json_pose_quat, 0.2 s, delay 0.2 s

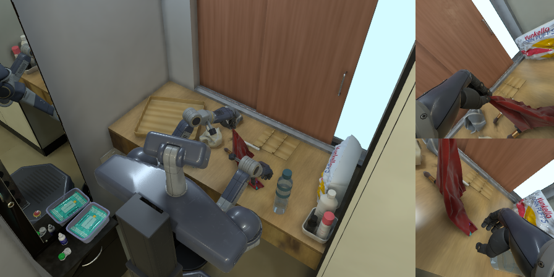R 504 -42 899, 0 0 -100, 100 -4 0, 39, tips 14 20 125, 21 74 126, 4 74 125, -12 75 121, -28 76 109. L 603 166 1040, 42 -19 -89, -81 37 -46, 0, tips 14 -41 125, 25 -48 125, 4 -48 125, -12 -47 121, -28 -49 110. Base. Camera -453 -498 2235, 55 43 -72, 60 -80 -1
{"right": {"position": [0.504, -0.042, 0.899], "rotation": [0.001, -0.719, -0.695, 0.001], "gripper": 0.039, "thumb": [0.014, 0.020, 0.125], "index": [0.021, 0.074, 0.126], "middle": [0.004, 0.074, 0.125], "ring": [-0.012, 0.075, 0.121], "little": [-0.028, 0.076, 0.109]}, "left": {"position": [0.603, 0.166, 1.040], "rotation": [0.128, -0.525, 0.817, -0.202], "gripper": 0.000, "thumb": [0.014, -0.041, 0.125], "index": [0.025, -0.048, 0.125], "middle": [0.004, -0.048, 0.125], "ring": [-0.012, -0.047, 0.121], "little": [-0.028, -0.049, 0.110]}, "base": [0.000, 0.000, 0.000]}

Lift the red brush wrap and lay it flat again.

{"right": {"gripper": 0.040, "thumb": [0.015, 0.020, 0.125], "index": [0.021, 0.074, 0.125], "middle": [0.004, 0.075, 0.125], "ring": [-0.012, 0.074, 0.121], "little": [-0.028, 0.077, 0.109]}, "left": {"position": [0.605, 0.164, 1.045], "rotation": [0.132, -0.528, 0.813, -0.206], "thumb": [0.018, -0.065, 0.115], "index": [0.019, -0.036, 0.120], "middle": [0.005, -0.043, 0.122], "ring": [-0.012, -0.048, 0.122]}}
